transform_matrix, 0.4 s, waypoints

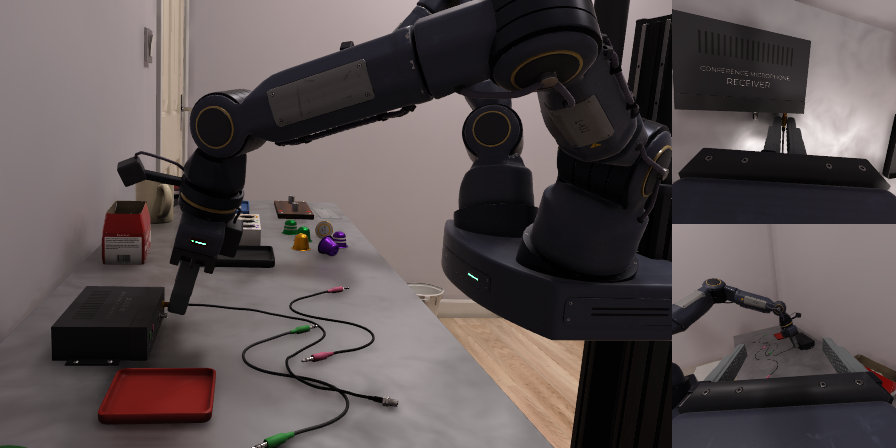R 397 -120 1074, 40 91 -7, 92 -40 1, 110. L 607 234 827, 25 -23 -94, -1 -97 24, 7. Camera 537 958 1058, -15 -97 -18, -99 14 6
right matrix: 0.023 0.916 0.402 0.397 0.067 -0.402 0.913 -0.120 0.997 0.006 -0.071 1.074; gripper: 0.110
left matrix: 0.968 -0.009 0.252 0.607 0.051 -0.972 -0.230 0.234 0.247 0.235 -0.940 0.827; gripper: 0.007

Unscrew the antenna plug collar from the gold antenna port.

right matrix: 0.022 0.915 0.402 0.397 0.067 -0.402 0.913 -0.120 0.998 0.007 -0.070 1.074
left matrix: 0.967 -0.004 0.254 0.605 0.195 -0.626 -0.755 0.239 0.162 0.779 -0.605 0.823; gripper: 0.000
